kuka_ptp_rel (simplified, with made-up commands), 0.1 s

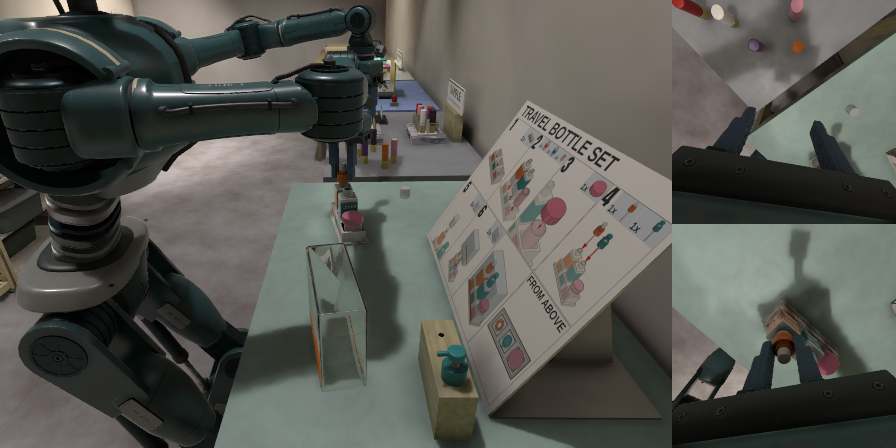R joints 88 -4 -89 78 -92 91 -153, 422 105 106, 1 -1 -100, 82 -58 1, 26. L joints 97 56 -88 84 93 -98 -122, 511 351 179, 0 0 -100, 49 -87 0, 69. Torso joints 394. Base. Camera 283 -741 428, 13 88 -46, 99 -15 -2

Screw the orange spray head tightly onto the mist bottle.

R: PTP_REL {A1 -0.11, A2 0.04, A3 -0.09, A4 0.06, A5 -0.09, A6 -0.10, A7 0.02}
R: GRIP(17.9)
